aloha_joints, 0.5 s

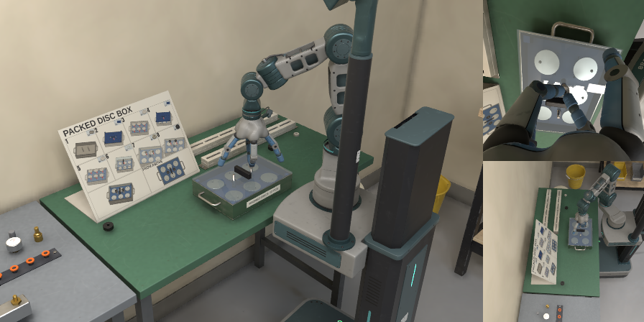R joints 59 -100 -1 126 0 55 -99, 361 43 106, -1 0 -100, -77 64 0, 3, tips 0 -10 156, 98 0 156, 0 12 157, -99 0 155. Torso joints 578. Base. Camera -650 1221 1022, 57 -64 -51, -74 -67 0
[1.038, -1.743, -0.018, 2.200, -0.007, 0.963, -1.734, 0.02, 0.000, -0.010, 0.156, 0.098, 0.000, 0.156, 0.000, 0.012, 0.157, -0.099, 0.000, 0.155, 0.578, 0.000, 0.000, 0.000]

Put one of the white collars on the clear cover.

[1.036, -1.740, 0.007, 2.223, -0.006, 0.915, -1.735, 0.00, 0.000, -0.001, 0.151, 0.098, 0.000, 0.156, 0.000, -0.005, 0.147, -0.098, 0.000, 0.155, 0.578, 0.000, 0.000, 0.000]
